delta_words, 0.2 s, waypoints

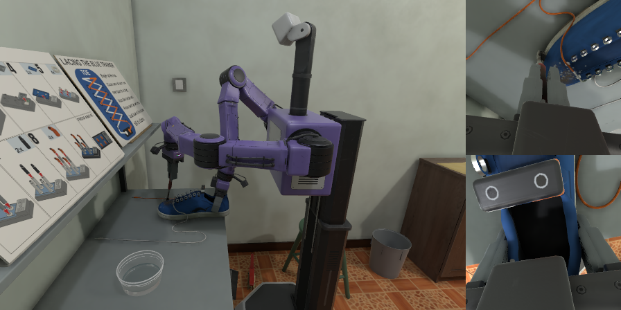R -61 526 927, -28 96 -2, -3 1 100, 73. L -247 420 971, -6 100 0, 68 4 -73, 9. Base. Camera 567, 1 31 95, 100 -2 0

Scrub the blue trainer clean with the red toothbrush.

R left 3 down 4 away 2 tipaway 1 close 10 L right 23 away 4 cw 14 tipright 7 close 9 B500500500
